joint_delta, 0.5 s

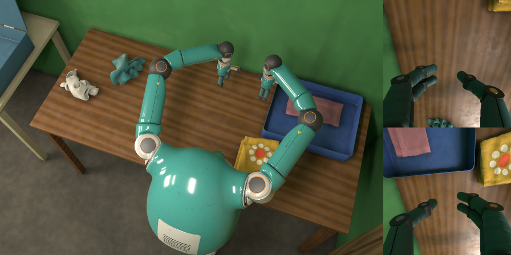R joints 117 49 -87 75 -72 88 51, 562 -118 247, 0 0 -100, -100 0 0, 36, tips 0 -27 146, 12 26 147, -12 26 147. L joints 121 44 -95 73 -67 84 -130, 563 93 239, 0 0 -100, -100 0 0, 36, tips 0 27 146, 12 -26 147, -12 -26 147. Torso joints 452. Base. Camera -439 -212 1775, 41 20 -89, 38 -92 -3

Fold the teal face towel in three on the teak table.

R500500500500500500500501t500500500i500500500m500501500 Lt500500500i500500500m500500500 B495588505
